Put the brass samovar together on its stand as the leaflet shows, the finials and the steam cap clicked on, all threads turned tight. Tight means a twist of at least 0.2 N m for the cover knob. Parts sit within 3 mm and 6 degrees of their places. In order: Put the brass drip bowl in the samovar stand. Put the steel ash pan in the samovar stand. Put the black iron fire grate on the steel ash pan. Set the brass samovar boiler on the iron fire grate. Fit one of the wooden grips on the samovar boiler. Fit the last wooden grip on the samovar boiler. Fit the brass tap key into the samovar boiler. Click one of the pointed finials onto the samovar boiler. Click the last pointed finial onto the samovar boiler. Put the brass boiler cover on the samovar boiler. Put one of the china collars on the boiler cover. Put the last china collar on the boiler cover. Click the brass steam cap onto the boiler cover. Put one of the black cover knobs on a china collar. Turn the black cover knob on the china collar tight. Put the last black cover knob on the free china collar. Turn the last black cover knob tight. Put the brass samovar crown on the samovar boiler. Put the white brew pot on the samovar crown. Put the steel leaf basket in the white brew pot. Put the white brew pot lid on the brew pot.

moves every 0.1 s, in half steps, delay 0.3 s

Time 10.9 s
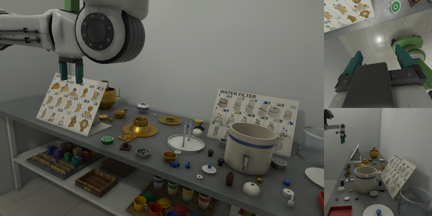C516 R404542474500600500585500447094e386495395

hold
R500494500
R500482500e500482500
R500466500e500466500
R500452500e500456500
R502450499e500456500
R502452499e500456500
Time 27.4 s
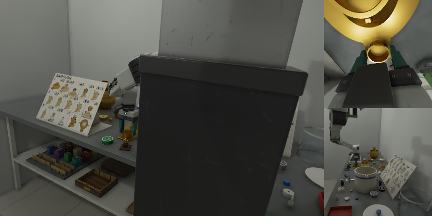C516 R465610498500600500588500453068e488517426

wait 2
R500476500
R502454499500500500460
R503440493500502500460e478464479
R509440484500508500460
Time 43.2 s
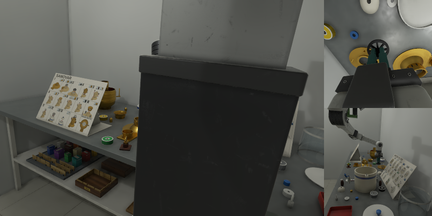C516 R535590539500600501454501411011e502503470

R393484474e467482459
R392484472
R393484471
R395484474
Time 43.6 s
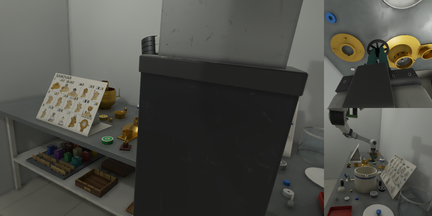C516 R512587533500600500454501411011e493501459

R407488476498500501500
R423496480
R451514488
R475526495
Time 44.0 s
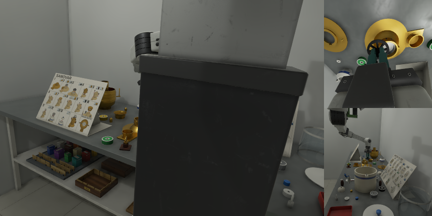C516 R489584528500600500454500411011e487499450

R492520498
hold
hold
hold
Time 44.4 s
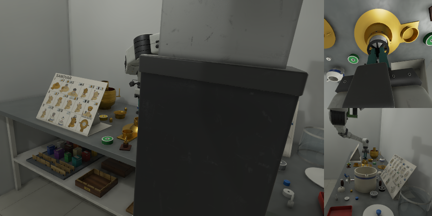C516 R480587525500600500454500411011e487500448

R502510499e501500502
R502520499502500499500e503506501
R500524500
R500520500
R503518501
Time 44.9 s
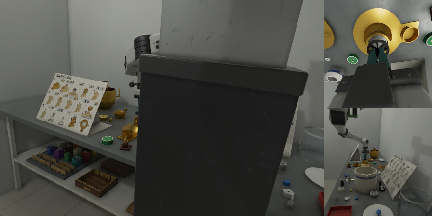C516 R480588525500600500454500411011e487501448

R500516500
R500512500
R500508500
R500506500
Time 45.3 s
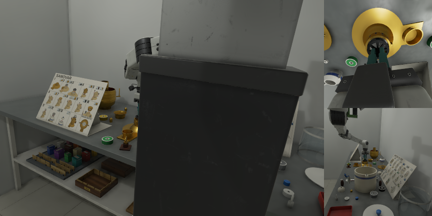C516 R480593525500600500454501411011e488504449

R500508500
R500512500
R502514499
R500512500
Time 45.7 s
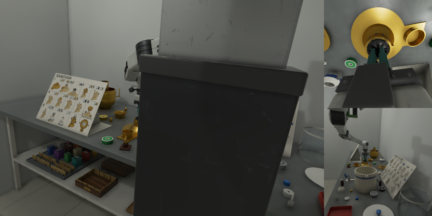C516 R480596525500600500454501411011e489505449

R500510500
R500506500
hold
hold
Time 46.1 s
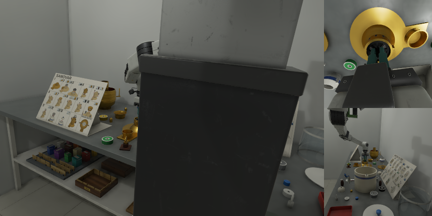C516 R480599525500600500454500411011e490507450

R500502500500500500510
R500502500500500500508
hold
hold
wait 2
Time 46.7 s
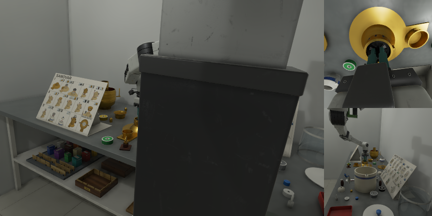C516 R480599525500600500454500411013e491507450

hold
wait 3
R502480499
R503458501500500500540
R512444511500500500540
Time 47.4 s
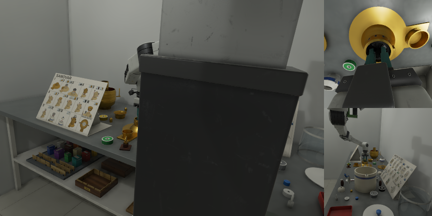C516 R480599525500600500454500411019e491507450

R529444524500500500540e493464512
R550444538500500500540e501464530
R563442549500500500540e510466539
R569442555500500500540e517468549
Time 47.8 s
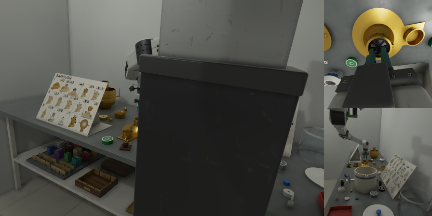C516 R481592526500600501454501411019e489504449

R569444555500500500537
R569444555
R570442557
R570442557
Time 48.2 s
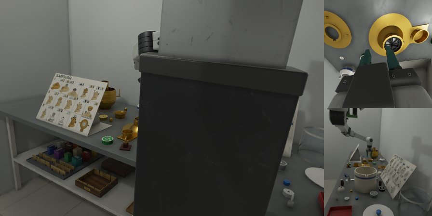C516 R493580536500600501454501411048e490496457

R569444555
R565444553497500499500
R563448549
R549460540
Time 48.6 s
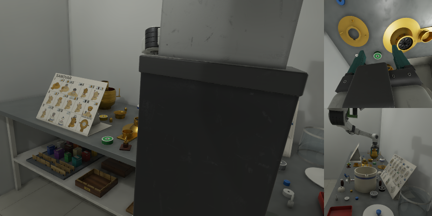C516 R508568548500600501454501411076e496491468

R532474526
R516486513
hold
hold
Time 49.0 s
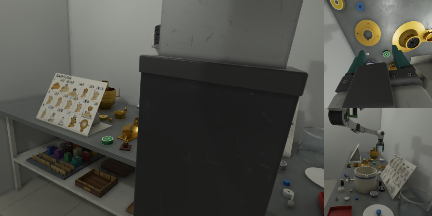C516 R521558558500600499454500411076e505486478

hold
R502500499
Re499510496
hold
Re501524494
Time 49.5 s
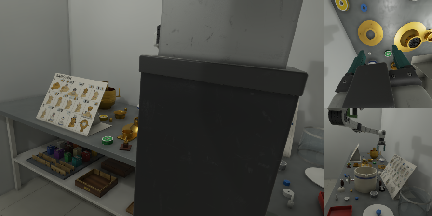C516 R523556560500600500454500411076e506485480

hold
Re502514499
hold
hold
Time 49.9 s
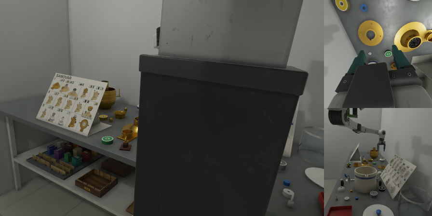C516 R523556560500600500454500411076e506488479

hold
B500501500
B500505500
B500510500
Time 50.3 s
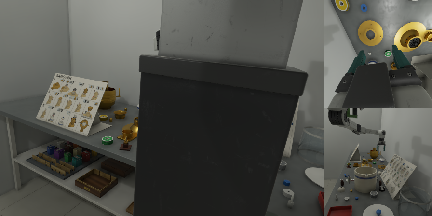C516 R523556560500600500454500411076e507490479

B500514500
B500519500
B499523500
B499528500
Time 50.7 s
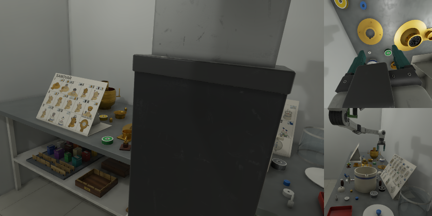C516 R520556561500600500454500411076e504490480

B499532500
R498500501 B499535500
B499539500
B499543500
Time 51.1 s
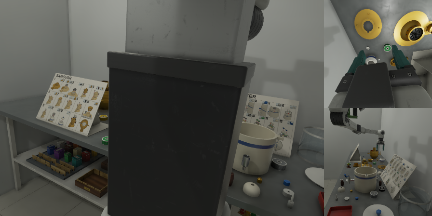C516 R508556567500600500454500411076e492490487

B499545500
B498547500
B498550500
B499552500
